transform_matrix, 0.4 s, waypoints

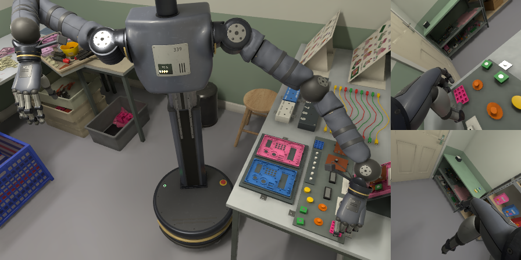R 331 -370 1266, 0 0 -100, 100 0 0, 96, tips 15 -12 123, 21 106 124, 4 106 125, -13 107 122, -28 104 102. L 533 532 840, 0 0 -100, -84 54 0, 36, tips 15 -12 112, 15 -82 113, 6 -44 74, -10 -40 66, -21 -39 59. Base. Camera 979 108 1740, -73 -4 -68, 1 100 -7
right matrix: 0.000 1.000 -0.001 0.331 1.000 0.000 0.000 -0.370 0.000 -0.001 -1.000 1.266; gripper: 0.096; thumb: 0.015 -0.012 0.123; index: 0.021 0.106 0.124; middle: 0.004 0.106 0.125; ring: -0.013 0.107 0.122; little: -0.028 0.104 0.102
left matrix: -0.542 -0.840 -0.001 0.533 -0.840 0.542 0.001 0.532 0.000 0.001 -1.000 0.840; gripper: 0.036; thumb: 0.015 -0.012 0.112; index: 0.015 -0.082 0.113; middle: 0.006 -0.044 0.074; ring: -0.010 -0.040 0.066; little: -0.021 -0.039 0.059
base: 0.000 0.000 0.000

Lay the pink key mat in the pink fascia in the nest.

right matrix: 0.000 1.000 0.000 0.331 1.000 0.000 0.000 -0.370 0.000 0.000 -1.000 1.266
left matrix: -0.548 -0.836 -0.001 0.532 -0.836 0.548 0.000 0.533 0.000 0.001 -1.000 0.812; ring: -0.010 -0.041 0.066
